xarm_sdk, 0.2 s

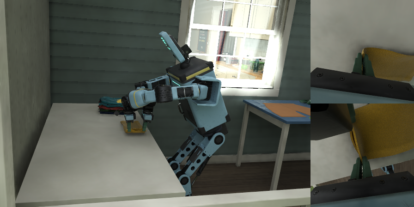R 406 117 838, 10 -10 -99, -4 -99 10, 4. L 509 119 838, -9 -9 -99, -2 -100 10, 4. Base. Camera 846 1924 1514, -26 -93 -26, -97 25 8
right.set_servo_cartesian([405.6, 117.0, 837.6, 174.3, -5.8, -1.6])
right.set_gripper_position(34)
left.set_servo_cartesian([508.8, 118.8, 837.5, 174.4, 5.0, -1.8])
left.set_gripper_position(35)
base.move(0.0, 0.0, 0.0)

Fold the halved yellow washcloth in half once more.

right.set_servo_cartesian([405.3, 106.2, 849.6, 176.4, -5.8, -1.3])
right.set_gripper_position(12)
left.set_servo_cartesian([509.4, 107.5, 848.6, 177.0, 4.8, -1.6])
left.set_gripper_position(0)
